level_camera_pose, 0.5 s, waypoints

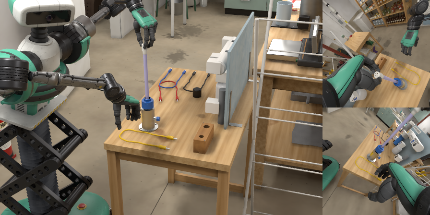R -151 842 1504, 0 100 -1, 44 1 90, 59, tips 15 10 124, 21 84 125, 4 84 125, -12 85 122, -27 84 111. L -78 625 1733, 0 100 0, -66 0 75, 14, tips 15 -33 123, 23 -62 125, 6 -62 125, -10 -43 56, -22 -42 51. Base. Camera 1760, -1 46 89, 100 2 0
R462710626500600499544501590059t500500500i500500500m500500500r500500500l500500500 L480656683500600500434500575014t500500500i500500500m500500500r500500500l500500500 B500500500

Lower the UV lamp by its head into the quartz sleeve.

Rl499504499 L481679683500600500433500575000t500480493i499512496m500512495l501500501
